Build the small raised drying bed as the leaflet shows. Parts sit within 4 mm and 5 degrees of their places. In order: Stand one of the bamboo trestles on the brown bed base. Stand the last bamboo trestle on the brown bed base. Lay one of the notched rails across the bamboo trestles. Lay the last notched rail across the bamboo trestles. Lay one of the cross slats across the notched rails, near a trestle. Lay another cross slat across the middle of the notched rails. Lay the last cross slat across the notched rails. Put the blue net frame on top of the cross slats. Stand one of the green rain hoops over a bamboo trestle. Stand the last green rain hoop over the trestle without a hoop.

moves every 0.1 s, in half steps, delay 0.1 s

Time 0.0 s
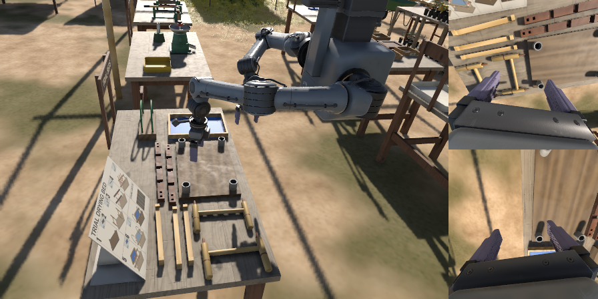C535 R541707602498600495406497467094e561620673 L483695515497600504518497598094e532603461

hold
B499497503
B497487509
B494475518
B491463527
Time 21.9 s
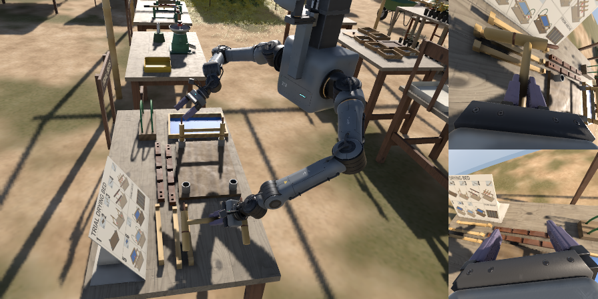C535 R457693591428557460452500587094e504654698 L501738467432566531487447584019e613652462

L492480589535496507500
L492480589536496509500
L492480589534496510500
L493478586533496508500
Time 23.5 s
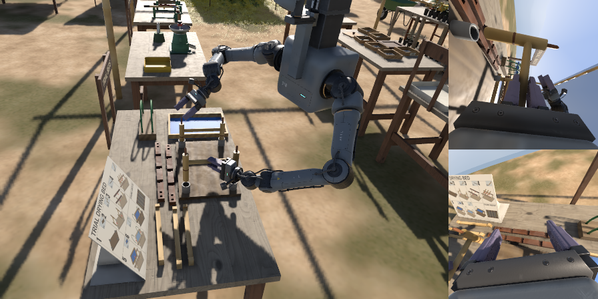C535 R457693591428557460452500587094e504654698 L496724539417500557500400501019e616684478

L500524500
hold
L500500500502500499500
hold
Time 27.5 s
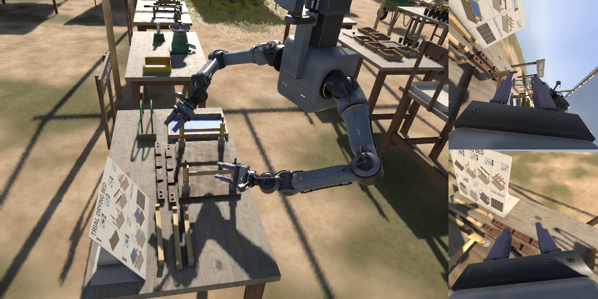C535 R446706576441561447426485566052e500658689 L504708505408510539506408539042e634666466

R501564494503462493500 L495496469469494481500
R499564496504464492500 L495494469469494481500
R498562494504464492500 L495494469470496482500
R500562493504464492500 L495494469470496482500
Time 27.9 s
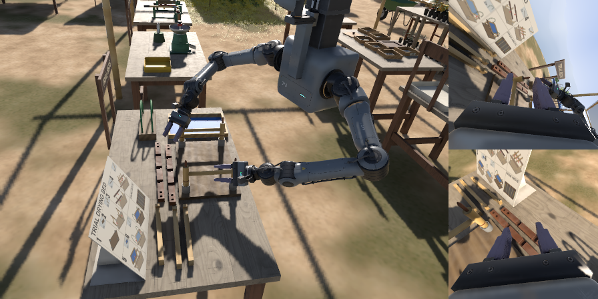C535 R446721574461566435410488542052e501660689 L503707498410531530492420560042e635658462

R501562494504464492500 L495492469469494481500
R500562497504464492500 L497492468469494481500
R499564498504464492500 L496492466469494481500
R499564496504464492500 L497494468470494482500
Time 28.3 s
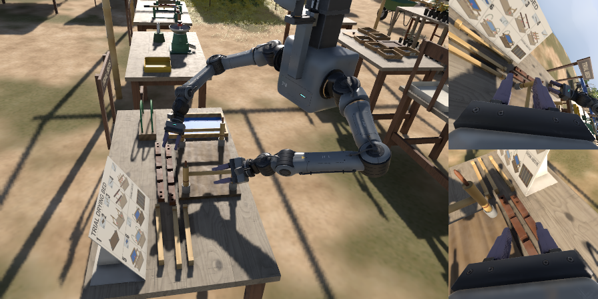C535 R446735574484570430401493515052e499662682 L502706491415549517479438576042e633652460

R499564496504464492500 L497492468470494482500
R500562497504466492500 L496492466469494481500e469478495
R499550498504472495500 L496490466469494481500e465476496
R497534500502480496500 L496490464469494481500e462478498
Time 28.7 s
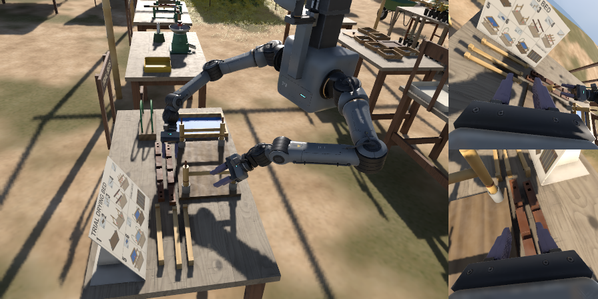C535 R446749573507572431401499488052e495665666 L501704484422563499469462587042e628648459

R498518501 L497492465470494482500e463484500
L498492467471494484500e461486504
R501502502 L499492474477496485500e464482501
L498492480483496490500e472488503
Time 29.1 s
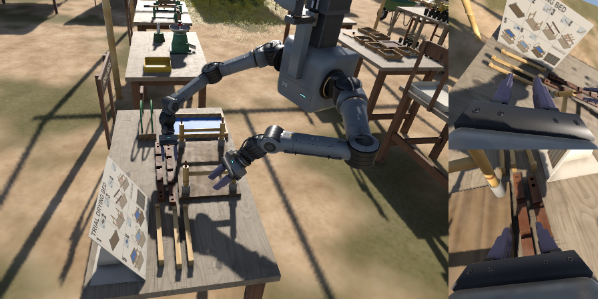C535 R445752573513572432402500482052e494665657 L501701476432571480461488591042e617643460

L499494488491498494500
L500498497
hold
hold
R503518493500498500490
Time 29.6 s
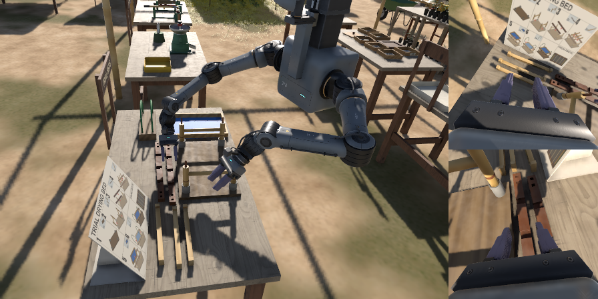C535 R445752573512572432402500482052e494665657 L501701474434571477460493591042e616642460

R503536488
R506544484
R504544485
R501538492
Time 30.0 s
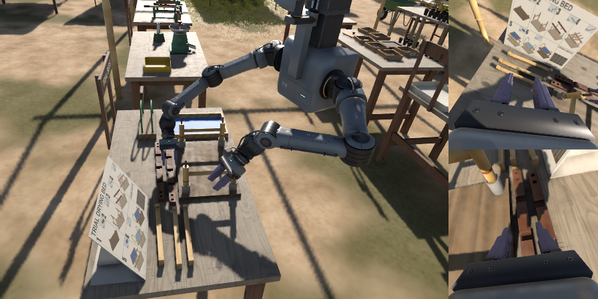C535 R446760570513572432402500481048e495669648 L501701474434571477460493591042e616642460

R499532496
R499528498
R500526500
R500516500
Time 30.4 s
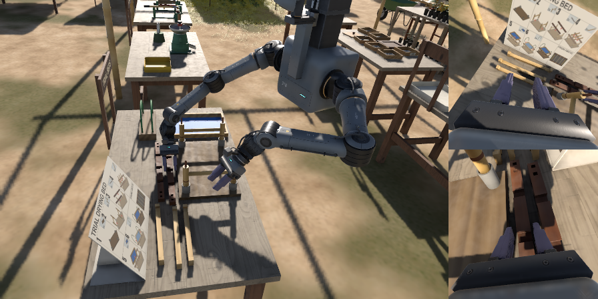C535 R446766569513572432402500481042e497672643 L501701474434571477460493591042e616642460

hold
hold
R498500501500500500460
R500500500500500500460
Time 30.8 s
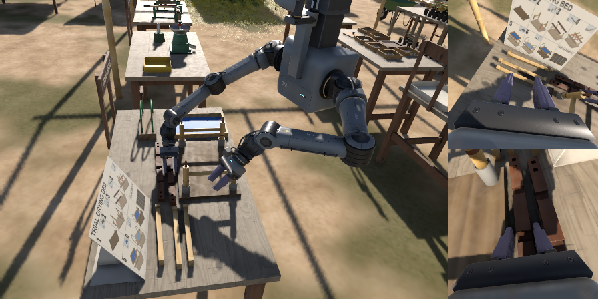C535 R446768569513572432402500481042e498673640 L501701474434571477460493591042e616642460

R502500499500500500460
R500500500
R500500500500500500465
R500500500
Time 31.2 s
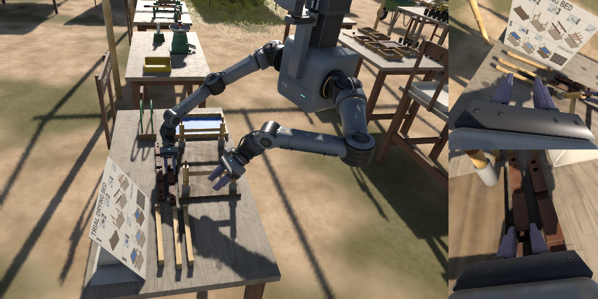C535 R446768569513572432402500481030e498673640 L501701474434571477460493591042e616642460

hold
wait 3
R500482500
R500460500
R497438502
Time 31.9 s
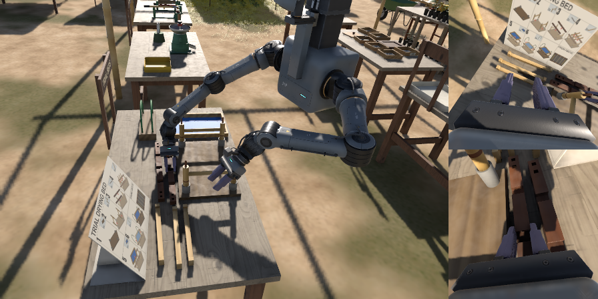C535 R447765569513572432402500481030e497672642 L501701474434572477460493591042e616642460

R498424501
R500410500
R498402501
R494400502500504500500
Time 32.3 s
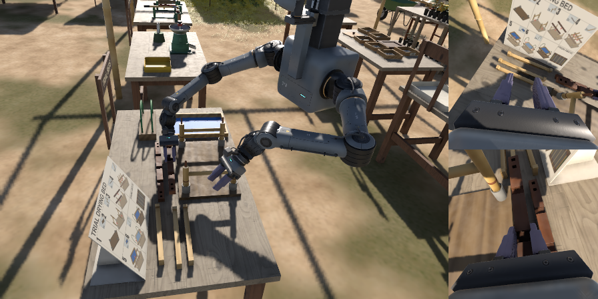C535 R446748569513572432402500481030e493664656 L501701474434571477460493591042e616642460

R491400501500506503500
R485400503498508504500
R481402504500510503500
R478404504501512504500
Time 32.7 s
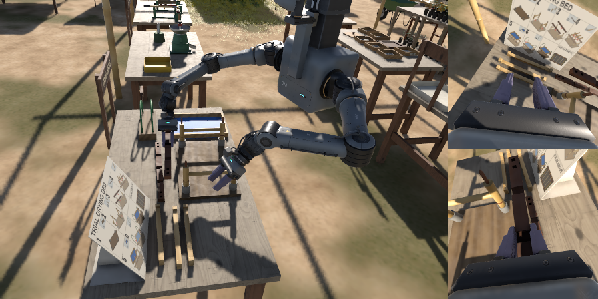C535 R444726570507572431401498487030e491655667 L501701474434571477460493591042e616642460

R478408504499512506500
R482428506499510506500
R488448504500506503500
R494474499
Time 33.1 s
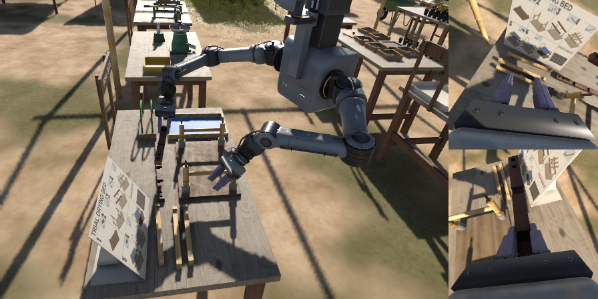C535 R439707571498573431400494496030e491647674 L501701474434571477460493591042e616642460

R497490500500502500500
hold
R500500500
hold
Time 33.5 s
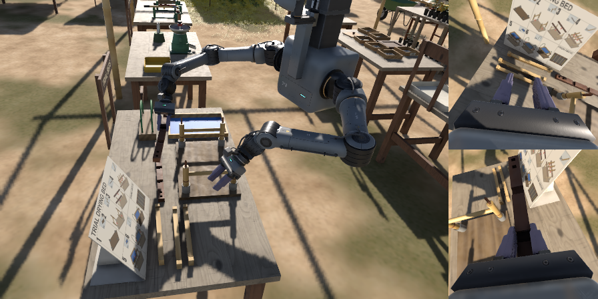C535 R439706571498573431400494497030e491647674 L501701474434571477460493591042e616642460

hold
hold
hold
R499500498
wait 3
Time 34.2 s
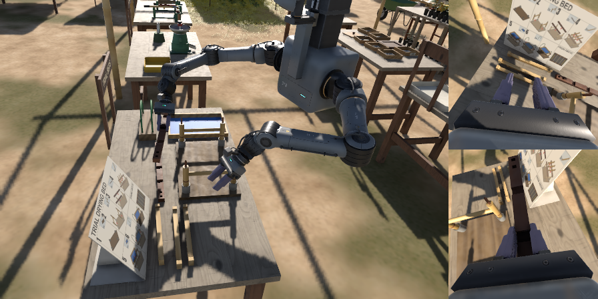C535 R439706571498573431400494496030e491647673 L501701474434571477460493591042e616642460

B500501498
B500503491
B500506482
B499509473
B499512464
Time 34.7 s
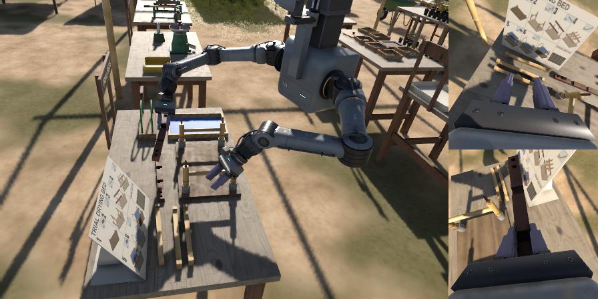C535 R439706574496573431400494499030e494647675 L498701476433571479463493593042e612642459

B499515456
B499518449
B499520442
B500521435
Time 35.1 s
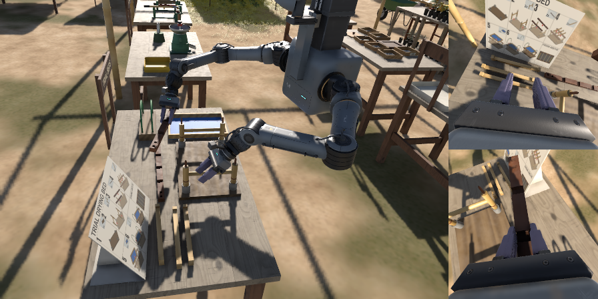C535 R441706594485573433401494515030e513647687 L484701488431572489477493597042e591642453

B500523430
B499525426
B499526424
B500526422
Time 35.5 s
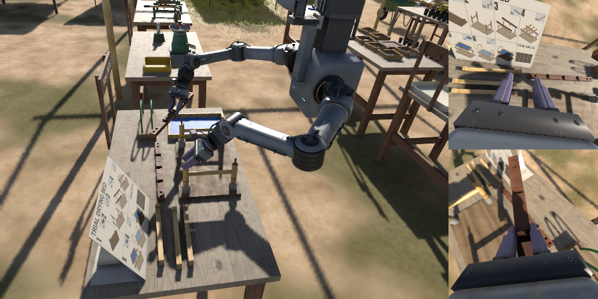C535 R447706619473573437406494533030e532647695 L469701506430572502496493600042e571642451

B500526420
B499526421
B499526422
B500525425
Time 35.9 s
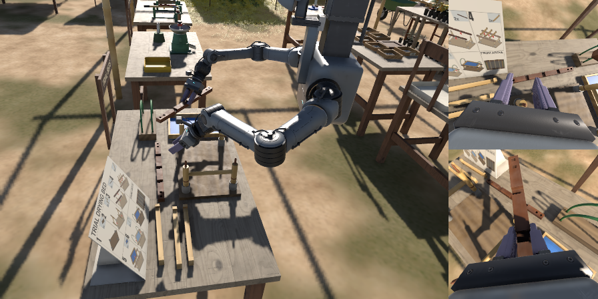C535 R463706651457573447418494558030e571647701 L454701536433572521523493597042e534642457

B500524428
B499523432
B499521437
B499519444
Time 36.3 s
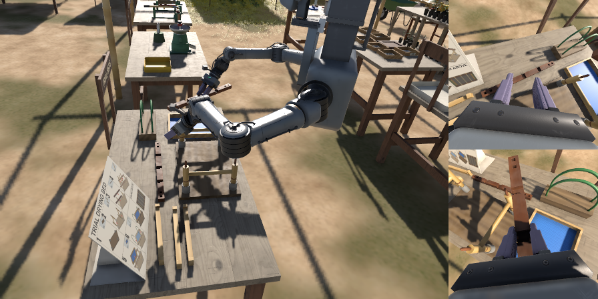C535 R480706670447573456431494572030e591647699 L449701560439572534542493591042e515642464

B499516451
B499514459
B500511468
B500508477
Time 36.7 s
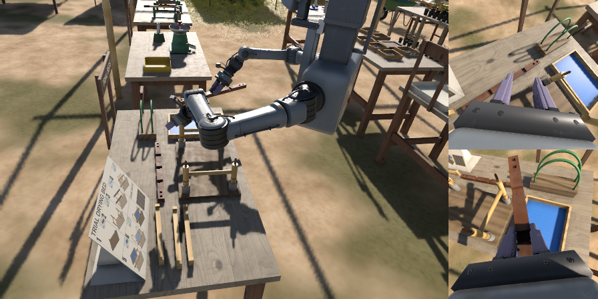C535 R498706683441573465444494583030e613647694 L448701580445572544556493582042e496642476

B500505485
hold
hold
hold
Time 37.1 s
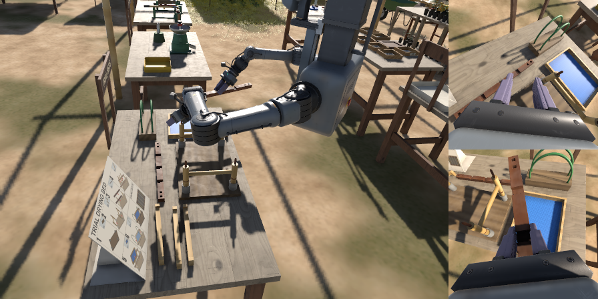C535 R501706686439573468447494585030e616647692 L448701584447572546559493580042e493642478

R504500478500492500500 B500500499
R508500450500484500500
R511500423499476498500
R515500408499470498500
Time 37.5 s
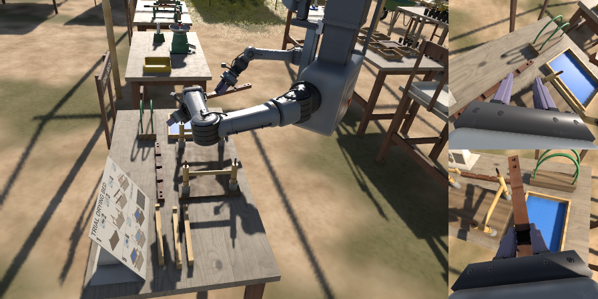C535 R502706681441573464442494581030e616647692 L448701585447571546560493580042e493642478

R517500400499466498500
R517500397499466498500
R517500400499466498500
R517500400498466497500
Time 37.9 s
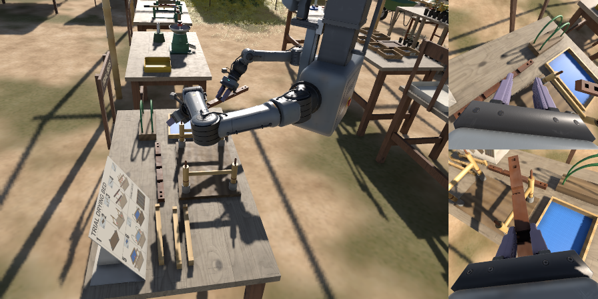C535 R506706659453573451424495565030e613647691 L448701585447571546560493580042e493642478

R517500400496464498500
R518500401497464500500
R519500403499466498500
R519498403499466498500
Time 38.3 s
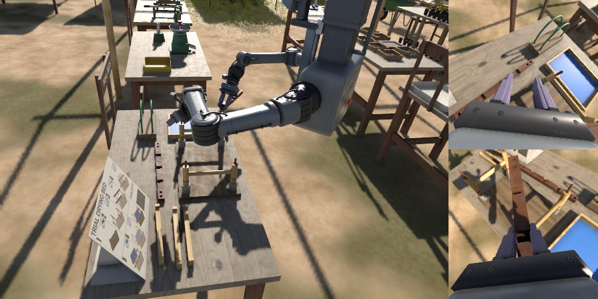C535 R510707637469573439409497542030e605648689 L448701585447571546560493580042e493642478

R518500401499466498500
R518500401499466498500
R519500403499466498500
R519500403499466498500
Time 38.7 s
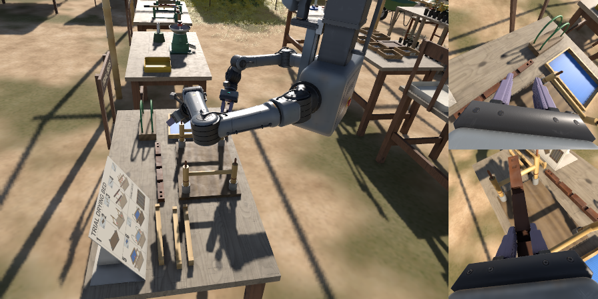C535 R514707615487573433401498517030e594648683 L448701585447571546560493580042e493642478

R517500407499468498500
R515502415499470498500
R514508433499476498500
R509516451499484498500
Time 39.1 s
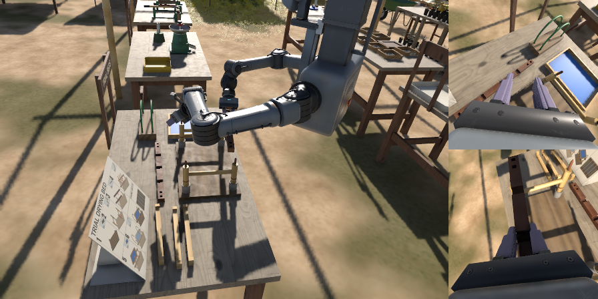C535 R518707594505572431400500492030e582647674 L448701585447571546560493580042e493642478

R504528475
R501534492500498500500
R501524502
hold
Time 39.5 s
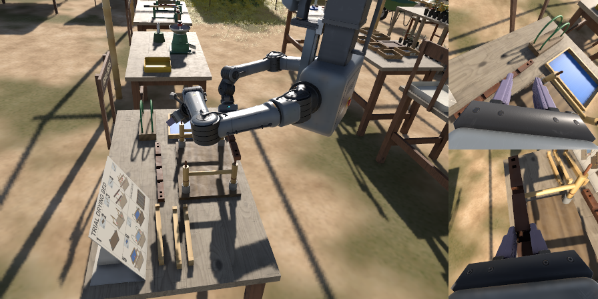C535 R519713588511572431401500485030e577649669 L448701585447571546560493580042e493642478

hold
hold
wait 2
R499498498
hold
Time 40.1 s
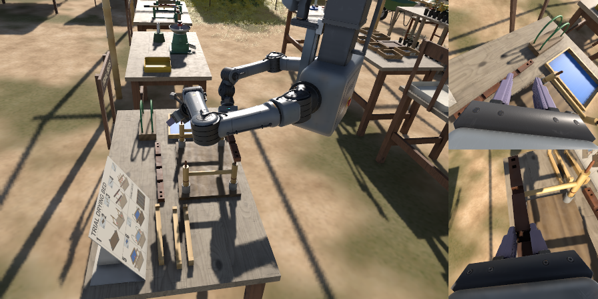C535 R519714588511572431401500484030e577650669 L448701585447571546560493580042e493642478

R500498500
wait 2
R501508502
R503518500
R503520500
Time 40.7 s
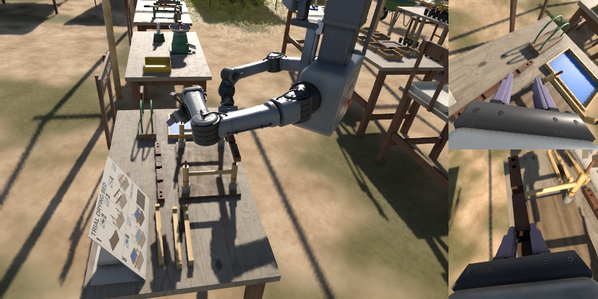C535 R519714588511572431401500484030e577650669 L448701585447571546560493580042e493642478

R500518500
R498518501
R500516500
R500510500
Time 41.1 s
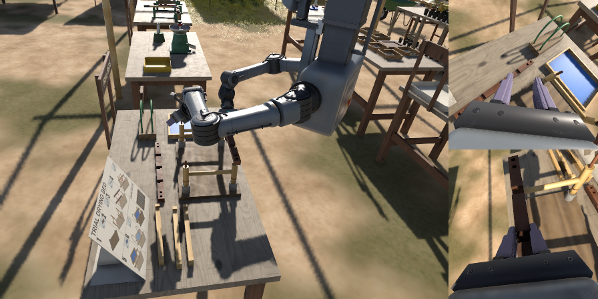C535 R520719588511572431401500484030e577652669 L448701585447571546560493580042e493642478

hold
hold
hold
R500510500
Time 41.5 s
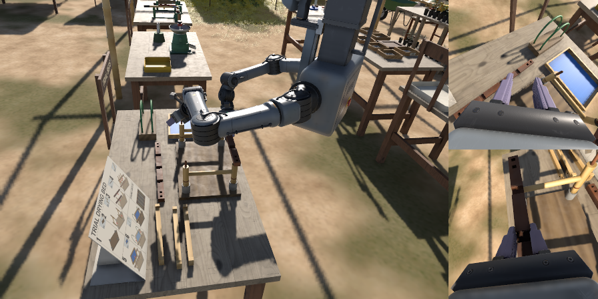C535 R520720588511572431401500484030e577653668 L448701585447571546560493580042e493642478

R500522500 L498502501500502500510
R500526500 L492518499500506503500
R500524500500500500522 L483538497499514506500
R501516502 L473558497500522507500
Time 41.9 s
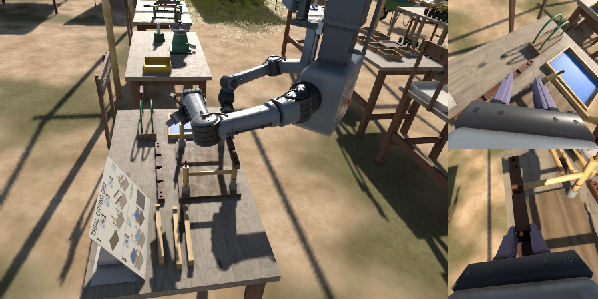C535 R519725588511572431401500484030e577654667 L447703585448571547562494578044e493643477

R501502502 L466572497499528508500
R498482504 L465580496499530508500
R497460507 L465580496500532510500
R498444511 L467582492500532507500
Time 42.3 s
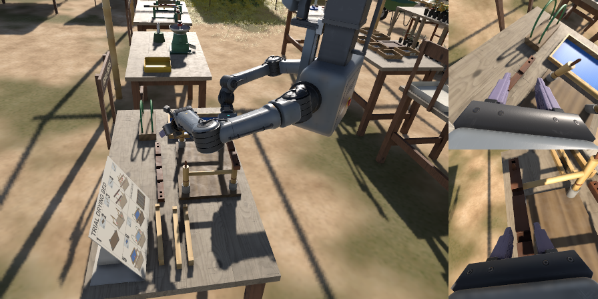C535 R519723588511572431401500484051e577654668 L440719584455569557577499563052e495649476

R498434511 L472582488499532506500
R495428513 L476580483498534504500
R491432519499498498500 L480576480497534500500
R490450527497502495500 L483572476498532497500
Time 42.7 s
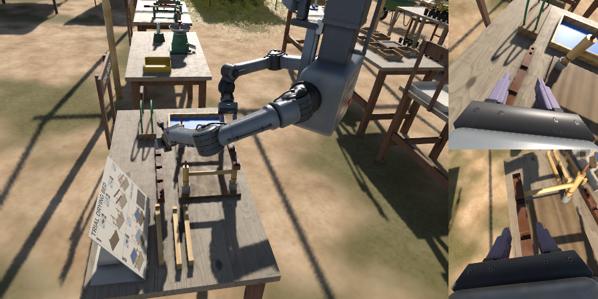C535 R519709591511572431401500484052e578647671 L434737581468568566591503541052e495655479

R491474531495506493500 L487566475497528495500
R495490521497506495500 L492554479497522495500
L495536486498516497500
L497518492499508498500
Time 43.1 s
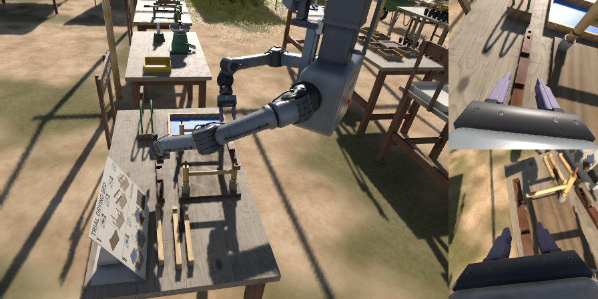C535 R517703596511570429401503488052e579643672 L431750576484570569597500523052e495660488

R500500500 L499506496
hold
hold
L499518508
L498536514
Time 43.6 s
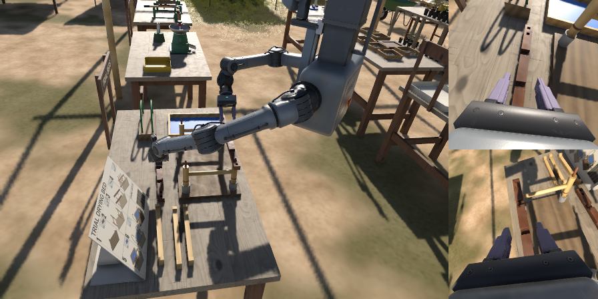C535 R517703596511570429401503488052e579643672 L431752575486570569598500521052e495661490

L499544516
L498542514
L497538510
L498532504
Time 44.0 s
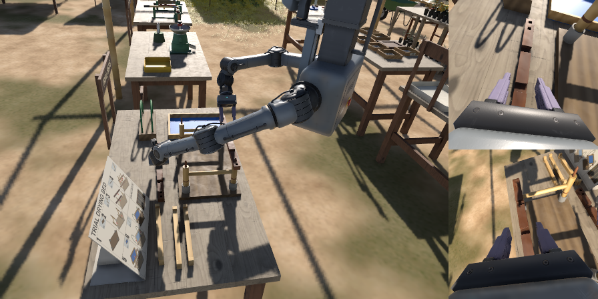C535 R517703596511570429401503488052e579643672 L430761578486570569598500520052e496667499

L498528501
L500526500
L500516500
hold
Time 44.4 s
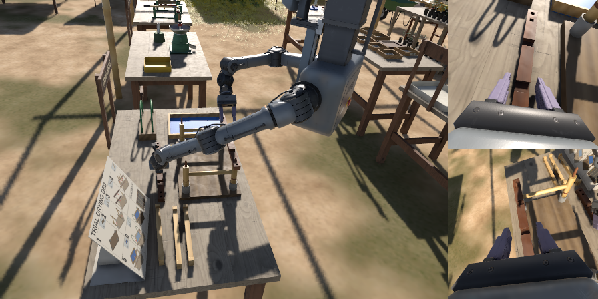C535 R517703596511570429401503488052e579643672 L430767579486571569598500520052e498671505

hold
L500500500498500501460
L500500500500500500460
L500500500500500500460
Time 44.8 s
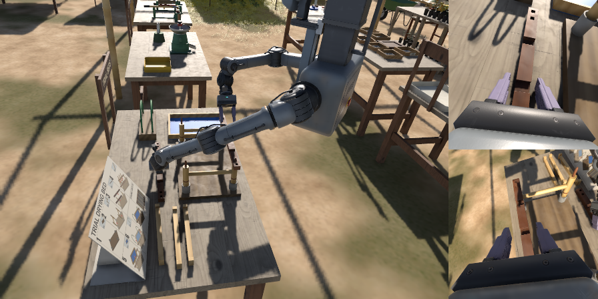C535 R517703596511570429401503488052e579643672 L430768579485571569598500521052e498672505

hold
hold
L500500500500500500460
hold
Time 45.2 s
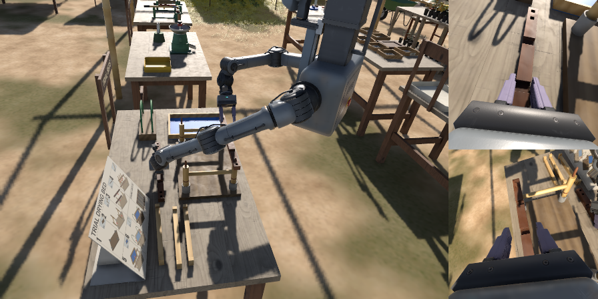C535 R517703596511570429401503488052e579643672 L430768579485571569598500521030e498672505

hold
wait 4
L500482500
L500460500
L497438500
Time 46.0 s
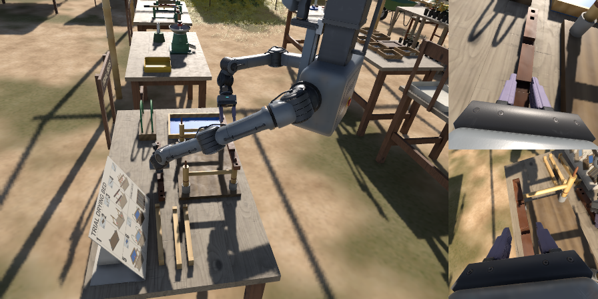C535 R517703596511570429401503488052e579643672 L430764579485571569598500521030e497669501

L500424500
L508412501502502499500
L521406502502504499500
L533406506
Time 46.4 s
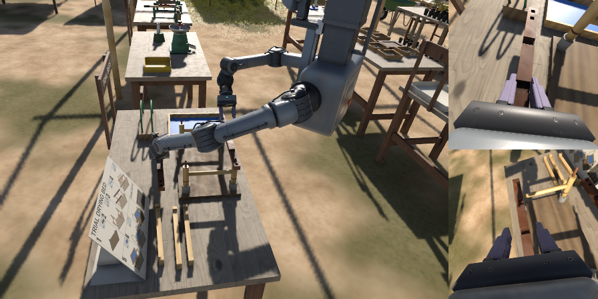C535 R517703596511570429401503488052e579643672 L433745579486571569598500520030e494657489

L542408507503504500500e498450445
L546410509e503450449
L547412508503504500500
L549412507503506498500
